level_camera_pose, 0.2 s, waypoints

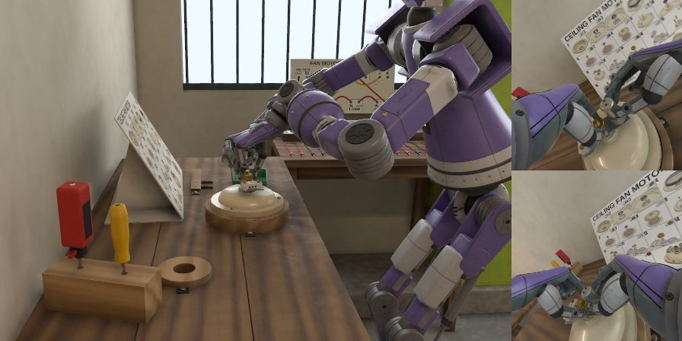R -31 375 1313, 16 37 -91, -99 0 -17, 17, tips 15 30 124, 24 63 125, 6 61 125, -10 43 55. L -17 392 1260, -5 100 -2, 98 5 20, 9, tips 19 -30 124, 15 -63 125, 6 -44 63, -10 -42 56. Base. Camera 509, 0 29 96, 100 -1 0
R492594578516537409401500483017t500500500i500500500m500500500r500500500 L496598565495600498598505520009t500500500i500500500m500500500r500500500 B500500500

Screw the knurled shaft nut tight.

R492594578516537409401500483002t500513496i498491497m500497499 L495598566495600499600505502000t501463482i508539479m500499499r500498499
